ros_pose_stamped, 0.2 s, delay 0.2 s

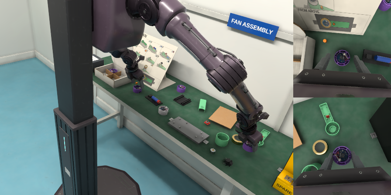R 454 -534 65, 44 -11 -89, -24 -97 0, 52. L 421 189 51, 38 0 -93, 1 -100 1, 72. Base. Camera -539 -801 829, 62 58 -53, 72 -68 9
right_pose: {position: {x: 0.4544, y: -0.5345, z: 0.0649}, orientation: {x: 0.966, y: -0.116, z: 0.229, w: 0.030}}
right_gripper: {position: 0.0521}
left_pose: {position: {x: 0.4206, y: 0.1894, z: 0.0507}, orientation: {x: 0.981, y: 0.007, z: 0.192, w: 0.002}}
left_gripper: {position: 0.0718}
base: {forward: 0.0000, left: 0.0000, turn_left: 0.000}

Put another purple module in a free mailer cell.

right_pose: {position: {x: 0.4332, y: -0.4734, z: 0.1258}, orientation: {x: 0.970, y: -0.076, z: 0.232, w: 0.017}}
right_gripper: {position: 0.0425}
left_pose: {position: {x: 0.4186, y: 0.1891, z: 0.0225}, orientation: {x: 0.982, y: 0.002, z: 0.191, w: 0.002}}
base: {forward: 0.0000, left: 0.0001, turn_left: 0.000}
